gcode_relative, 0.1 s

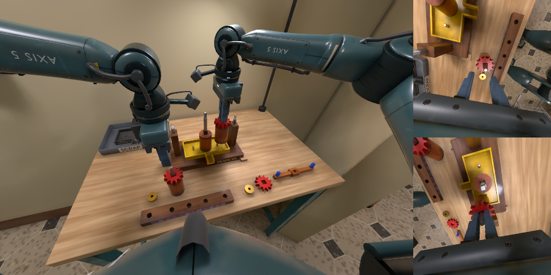R 500 -87 183, -1 0 -100, 98 18 -1, 11. L 354 84 168, 0 1 -100, -98 -18 0, 34. Base. Head -4 42. Camera 113 -6 439, 74 -5 -67, -7 -100 0

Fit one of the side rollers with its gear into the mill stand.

T1 G91 G1 X4.4 Y2.3 Z-2.9 A0.0 B0.0 C0.0 S6.0
T2 G91 G1 X-0.8 Y-0.9 Z-5.4
